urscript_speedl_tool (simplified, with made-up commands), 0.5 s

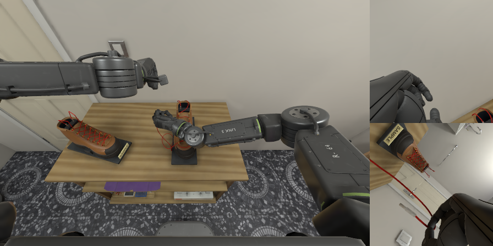R -102 406 401, -26 3 96, -96 0 -26, 0, tips 14 32 91, 16 44 92, 6 37 54, -9 35 48, -18 35 44. L -93 257 395, 18 89 43, 9 42 -90, 7, tips 15 -26 91, 15 -53 92, 5 -37 62, -8 -34 56, -18 -33 50. Base. Head 0 50. Camera 718, 0 77 64, 100 0 0

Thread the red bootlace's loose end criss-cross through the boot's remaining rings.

right: speedl(in_tool([0.002, 0.000, -0.001, 0.05, 0.17, 0.02]), a=5)
right: rq_move(255)
right: set_thumb([0.000, 0.000, 0.000])
right: set_index([0.000, 0.000, 0.000])
right: set_middle([0.000, 0.000, 0.000])
right: set_ring([0.000, 0.000, 0.000])
right: set_little([0.000, 0.000, 0.000])
left: speedl(in_tool([-0.051, -0.002, -0.009, 0.08, -0.06, 0.25]), a=5)
left: rq_move(234)
left: set_thumb([0.000, 0.000, 0.000])
left: set_index([0.000, 0.000, 0.000])
left: set_middle([0.000, 0.000, 0.000])
left: set_ring([0.000, 0.000, 0.000])
left: set_little([0.000, 0.000, 0.000])
set_base([0.000, 0.000, 0.000])
set_head([0.00, 0.00])
